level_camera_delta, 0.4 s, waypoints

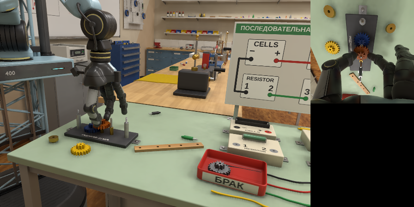R -161 262 691, -1 100 1, 34 0 94, 29, tips 0 -27 176, 30 99 175, 0 25 178, -30 94 176. Camera 1148, 1 29 96, 100 -3 0

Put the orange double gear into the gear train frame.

R500510500500501500485t500505498i500500500m500491497r500500500
